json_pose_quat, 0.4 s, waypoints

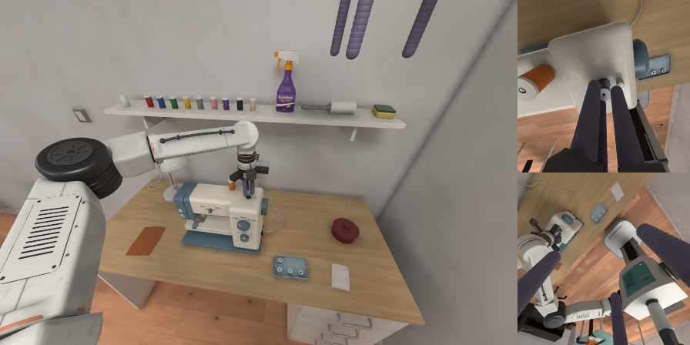R 502 -106 793, 0 0 -100, 0 -100 0, 116. L 650 130 322, 0 0 -100, 0 -100 0, 18. Camera 142 13 795, 80 12 -59, 14 -99 0
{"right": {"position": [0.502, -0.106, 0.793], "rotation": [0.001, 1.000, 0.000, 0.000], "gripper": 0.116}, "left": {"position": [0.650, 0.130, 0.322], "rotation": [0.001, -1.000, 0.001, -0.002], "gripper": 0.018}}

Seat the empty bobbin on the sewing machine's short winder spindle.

{"right": {"position": [0.503, -0.106, 0.792]}, "left": {"position": [0.650, 0.130, 0.298], "rotation": [0.001, -1.000, 0.002, 0.000], "gripper": 0.000}}
